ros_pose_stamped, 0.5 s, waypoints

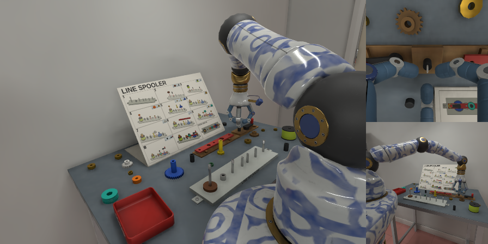R 294 -566 847, 1 0 -100, 81 59 0, 25, tips 0 -21 133, 18 10 133, -18 10 132. Base. Camera 131 288 1185, 43 -83 -35, -90 -43 -8
pose: {position: {x: 0.2944, y: -0.5664, z: 0.8470}, orientation: {x: 0.454, y: 0.891, z: 0.001, w: 0.003}}
gripper: {position: 0.0253}
thumb: {thumb_x: 0.0000, thumb_y: -0.0209, thumb_z: 0.1326}
index: {index_x: 0.0177, index_y: 0.0102, index_z: 0.1329}
middle: {middle_x: -0.0180, middle_y: 0.0103, middle_z: 0.1324}
base: {forward: 0.0000, left: 0.0000, turn_left: 0.000}

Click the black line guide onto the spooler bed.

pose: {position: {x: 0.2947, y: -0.5667, z: 0.8170}, orientation: {x: 0.458, y: 0.889, z: -0.004, w: 0.002}}
gripper: {position: 0.0236}
thumb: {thumb_x: 0.0000, thumb_y: -0.0199, thumb_z: 0.1326}
index: {index_x: 0.0167, index_y: 0.0102, index_z: 0.1329}
middle: {middle_x: -0.0170, middle_y: 0.0093, middle_z: 0.1324}
base: {forward: 0.0003, left: 0.0000, turn_left: 0.000}
